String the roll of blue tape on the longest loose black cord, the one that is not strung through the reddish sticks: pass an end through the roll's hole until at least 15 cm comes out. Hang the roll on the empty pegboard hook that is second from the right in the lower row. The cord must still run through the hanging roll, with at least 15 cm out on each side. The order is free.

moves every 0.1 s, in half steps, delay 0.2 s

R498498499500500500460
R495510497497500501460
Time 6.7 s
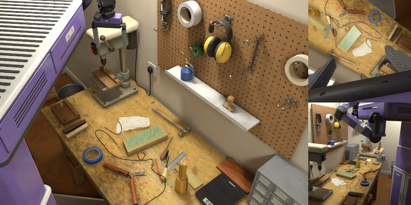C542 R451687549500600500401500512110e410656613

R488530496496502500460
R480558496493504501460
R472582494489504503466
R467596494486504504500
R465600493486504504500
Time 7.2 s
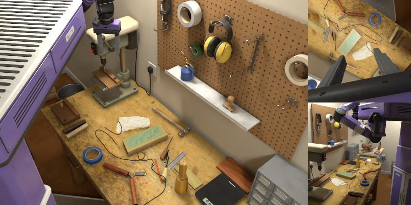C542 R448697548499600496401500514052e409661617

R466602491486504504500
R466602491486504504500
R465600493486504504500
R465600493486506504500
R465600493486506504500
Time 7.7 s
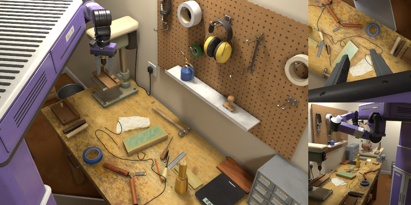C542 R439726546495598483402498518046e406682628

R465600493486504504500
R466598491487504502500
R466598491487504502500
R465598493486504504500
R465600493485506506500
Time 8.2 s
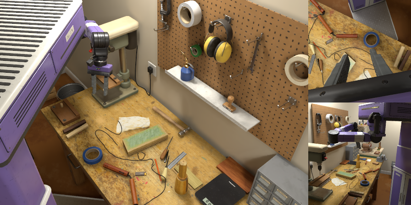C542 R430754544491595471403498523046e399709635

R465600493485506506500e436608493
R467598494486504504500e427602488
R467598494487504502500
R467598494488504501500
R467598494491504500500
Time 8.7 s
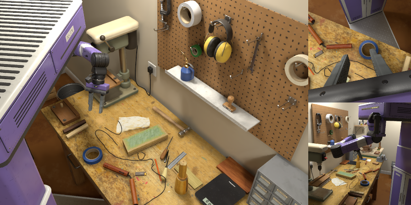C542 R421782542485590458404497528046e381739635

R467598494490504501500
R467600494487504502500
R467600494487504502500
R467598494489504503500e446534473
R467598494488504505500e454534471
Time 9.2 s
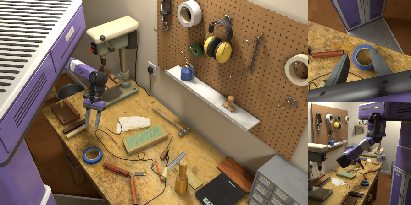C542 R412811540482584448405499532046e359756629

R467598494488504505500e464528474
R469596495487504502500e474526477
R472582496490504501500e481522481
R479560498495504502500e491518484
R488534498497502501500
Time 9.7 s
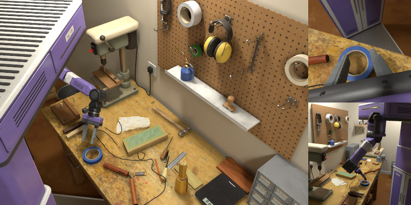C542 R403838538477576439407500536046e348764621

R496512498
hold
R500498500500500500500
R500498500
hold
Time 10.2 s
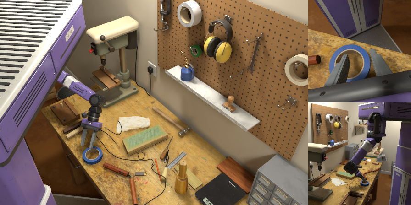C542 R400845538475574438407500537046e346767619

hold
hold
R501496498
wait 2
R499500497
R492510493
R486524492
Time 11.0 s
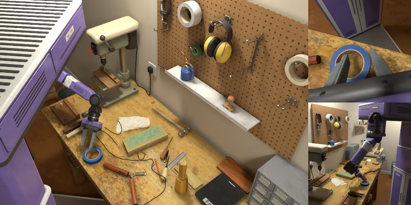C542 R401845538475574438407500537046e346767619

R488540493
R491550495
R495544497e501518485
R498532499e500516487
R500516500
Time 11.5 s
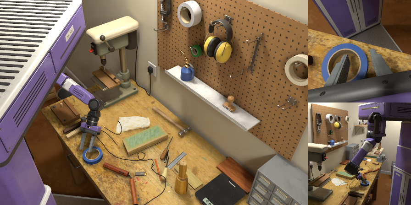C542 R398853537475574438407500537046e346769617

hold
hold
R501498498500500500460
R501498498500500500460
R500498500500500500460
R500498500502500501460
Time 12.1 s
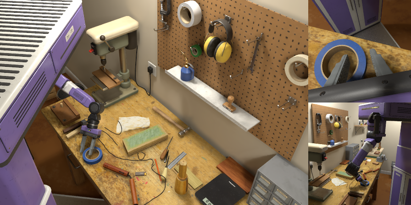C542 R398858537475574438407500537046e346771615

hold
R501498498500500500500
R502496501
R507482508
R515466519
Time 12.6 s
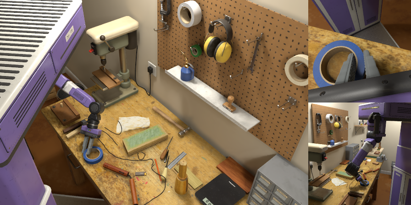C542 R398858537475574438407500537020e347771615

R534470541
R552480564e524488515
R560490578e532492513
R564496583e539490512
R564504580e544492510
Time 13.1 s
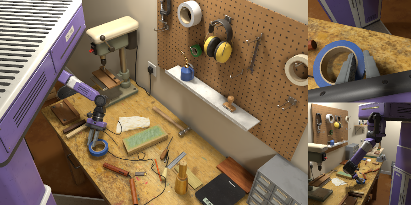C542 R407852548475574438407500537020e350768619

R557510572
R539520550
R521528528
R509520509
hold
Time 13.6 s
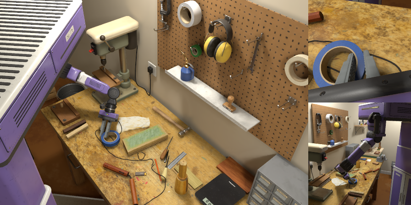C542 R420855566475574438407499537020e361767621

hold
hold
R500500500500498500510
R500500500500498500509
hold
hold
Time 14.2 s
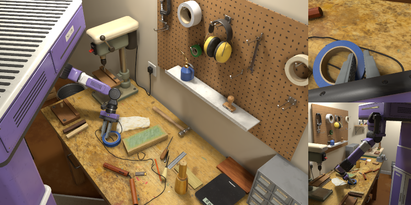C542 R421857567475574438407500536020e363768620

R498488499
R498468499
R501458498504498500500
R504462497508490502500
R508476498512482502500
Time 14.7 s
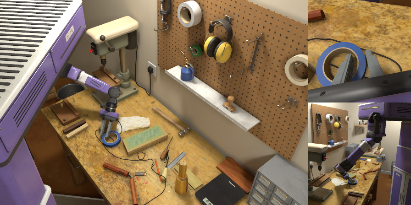C542 R421853567476575438407500536029e362766621

R512490495517478502500
R512500495521474502500e479500500
R512502495522472501500
R512502495521472502500
R512502495523472503500
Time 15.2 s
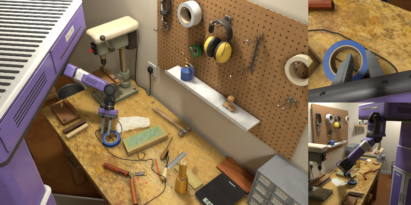C542 R424850566485583447402493517029e357763624

R512502495523474503500
R511500497521474502500
R511500497521472502500
R511500497521472502500
R511500497522472501500e502520483
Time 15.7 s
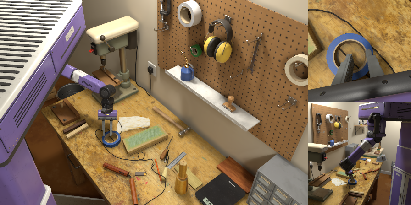C542 R427850566495593463401490489029e355763623

R511500497522472501500
R511500497521472502500
R511500497523472503500
R511500497523472503500
R511498497521474502500
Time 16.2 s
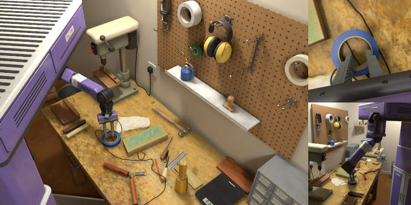C542 R430851565500598482408493461029e357768620

R508498498520478502500
R505498498515482501500
R503498499509488500500
hold
hold
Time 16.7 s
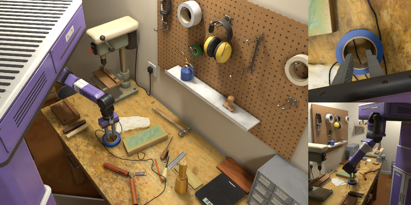C542 R432851565500600499418500442029e363774614

hold
hold
R498500499
Re498504495
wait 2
R505514503500500500493
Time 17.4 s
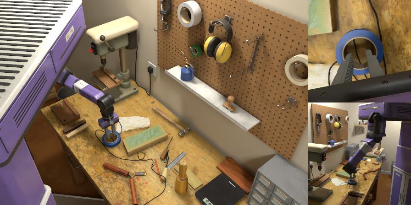C542 R432851565500600500419500441029e363775614

R511530506
R510538503
R504538500
R501532498
R498522499e499510490
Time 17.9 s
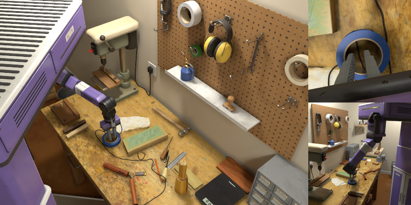C542 R434858565500600500419500441022e364776612

R498510499e498508492
hold
hold
R500502500500500500478
hold
hold
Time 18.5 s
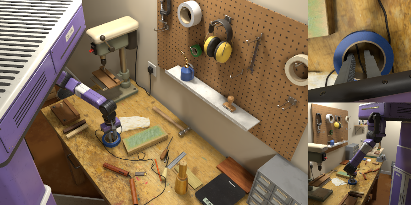C542 R434862565500600500419500441022e364778611

hold
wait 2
R500492500502500501500
R501472498504498502500
R503444495506496506500
R504420493510494507500
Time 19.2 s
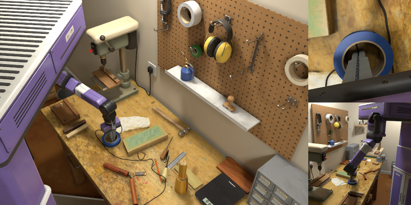C542 R434862565500600500419500441002e364778611

R508408486513494509500e569478515
R512404474514496512500e609454525
R518402467514500512500e635436523
R520402463512500511500e641426513
R522402460510500510500e640416503
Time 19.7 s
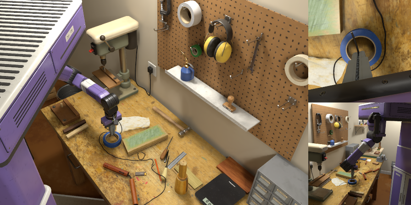C542 R436841562493599509422500438002e379772615

R524402460510500507500e633404494
R526404460508500507500e623392487
R529406459e608384481
R530406457501500503500e594374478
R530406457e581362476
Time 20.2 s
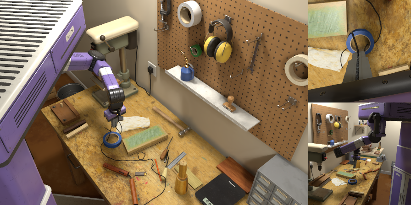C542 R442814552485597520421501438002e416748615

R532406458e566364470
R532406458e551376464
R535420455e542404459
R537442452498500499500
R539484448496500498500
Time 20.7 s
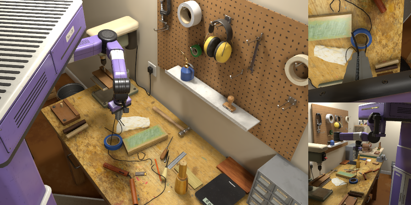C542 R451789540484597521421500438002e438712607

R540536447495500497500
R539568448494500494500
R537584452493500492500
R537588452493500492500
R535590453492500493500
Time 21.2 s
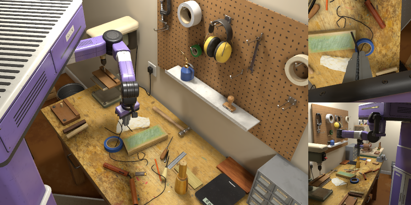C542 R462789526485597517421499438002e446711594

R533592456492500493500
R531592460493500492500
R526592464493500492500
R522592468492500493500
R519592474490500493500
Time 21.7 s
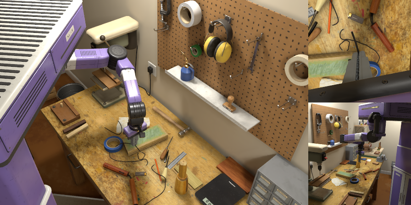C542 R472814514490599511422500438002e450726583

R516594479491500491500
R515594481493502492500
R513592480492502493500
R511580483492500493500
R509562487494500494500
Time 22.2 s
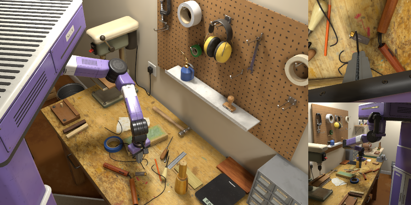C542 R478840506496600505421500438002e448741576

R504538493496500495500
R501514498
R500500500
hold
hold
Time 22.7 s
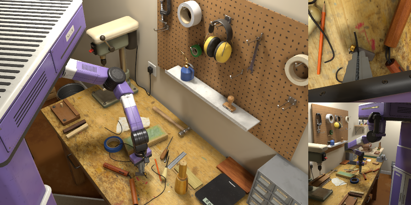C542 R480855503500600500421500438002e445749572

hold
hold
hold
R497496501
hold
hold
R498498499
R498498499500500500538
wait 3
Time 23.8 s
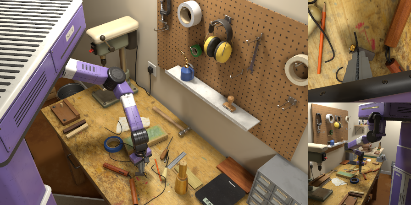C542 R480855504500600500421500438002e445749572

hold
hold
R497496501
R492482507
R483466516
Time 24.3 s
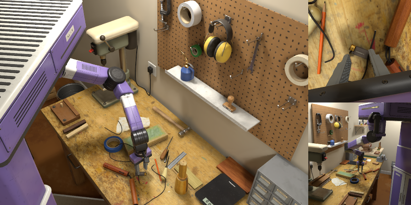C542 R480855504500600500421500438040e445749572

R471456525494500494500
R461454531486500488500
R461466531479500484500
R463482526476500482500
R463494526474500481500
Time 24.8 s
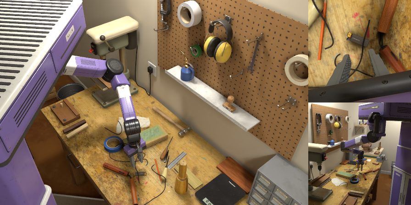C542 R473845510506600493421500438040e442745585

R458496532475500480500
R442498544481498485500
R429500555489500492500
R426502562493500496500
R425504564498500499500
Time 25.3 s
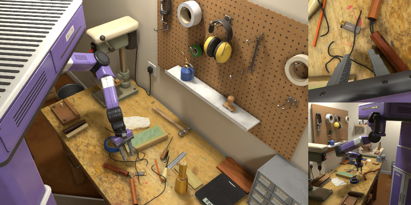C542 R460844520522594473422500438040e420750611

R423504563e428480554
R424504566e412486550
R424504566e379504544
R428504561e362514532
R443502547e384512517
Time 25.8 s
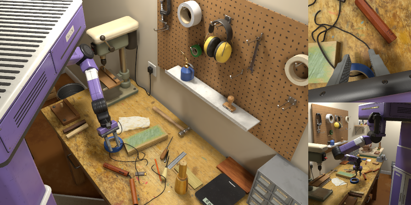C542 R439846538524593471422500438040e395748627

R461502531e419508506
R481500515e460504503
hold
hold
hold
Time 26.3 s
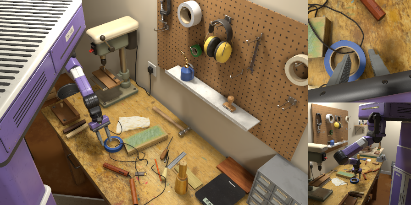C542 R428846547523593471422500438040e368750632

hold
R500500500
R500506500
R500518500e489516492
R501534498e475534484
R499546497498500499500e473540479
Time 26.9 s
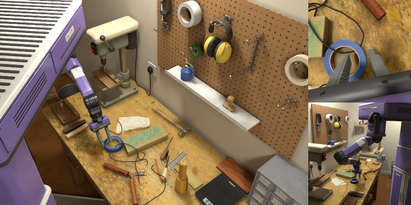C542 R428848547523593471422500438040e368750632

R498546499
R498536499
R501522498
R500508500
hold
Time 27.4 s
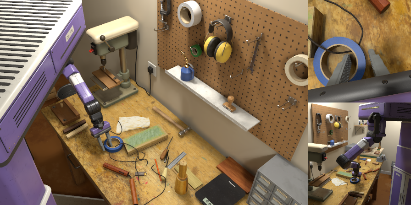C542 R428859547524593470422500438040e364758627

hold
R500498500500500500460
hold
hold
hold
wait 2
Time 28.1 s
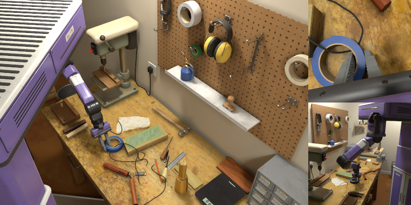C542 R428859547523593470422500438020e364759627

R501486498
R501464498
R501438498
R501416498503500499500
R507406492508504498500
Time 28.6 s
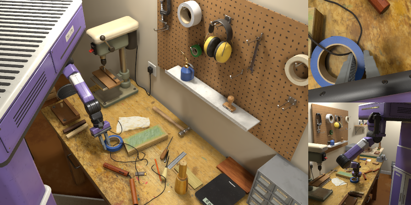C542 R428856547523593470422500438020e364758628

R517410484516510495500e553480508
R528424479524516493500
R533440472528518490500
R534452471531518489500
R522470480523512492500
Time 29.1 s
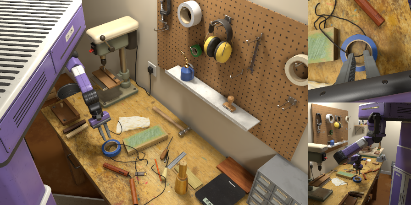C542 R432833544525595479418509444009e374751631

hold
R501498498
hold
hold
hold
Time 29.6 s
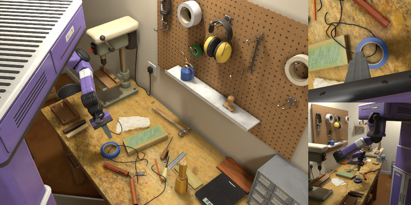C542 R437827540529595492414522454000e389755626

R492510498498498504534
R483524493494494506500
R472540489491488509500
R465554485486486513500
R460560485483484514500
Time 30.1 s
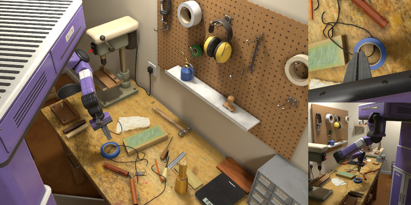C542 R435830539527596490414519452012e387756625

R462558486486486513500
R470546488490488510500
R480530491492492507500
R491514495495496504500
R498502499
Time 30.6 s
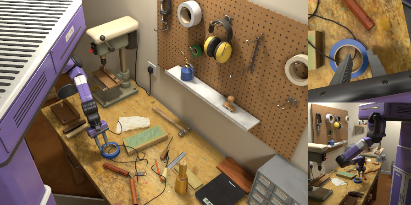C542 R426845536518597482421503439034e377763623

hold
hold
R500512500
R500526500
R501540498
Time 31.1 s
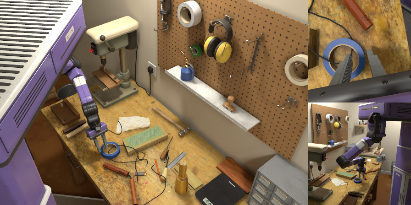C542 R424847535516597480422500438034e375763623

R500546500
R500540500
R500530500
R498516499
hold
